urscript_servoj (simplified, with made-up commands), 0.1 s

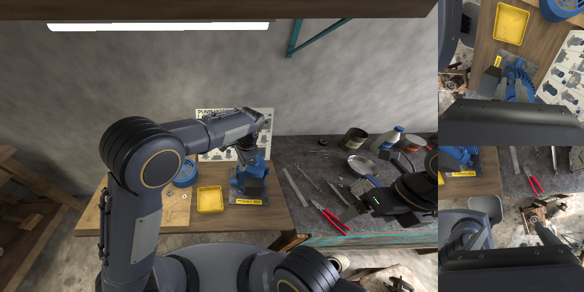R joints -28 -40 -24 114 -36 104 1, 173 -381 1172, 0 0 -100, 0 -100 0, 104. L joints -54 45 -14 79 -5 71 148, 413 -105 1076, 0 0 -100, 97 24 0, 19. Torso joints 561. Base. Camera 51 -4 1575, 69 -2 -73, -3 -100 0
right: servoj([-0.4927, -0.6977, -0.4107, 1.9981, -0.6281, 1.8129, 0.0256])
right: rq_move(14)
left: servoj([-0.9357, 0.7832, -0.2466, 1.3805, -0.0909, 1.2326, 2.5876])
left: rq_move(211)
set_torso([0.561])
set_base([0.000, 0.000, 0.0000])

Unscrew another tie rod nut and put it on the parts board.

left: servoj([-0.8937, 0.7766, -0.1773, 1.3798, -0.1397, 1.2377, 2.3258])
left: rq_move(199)
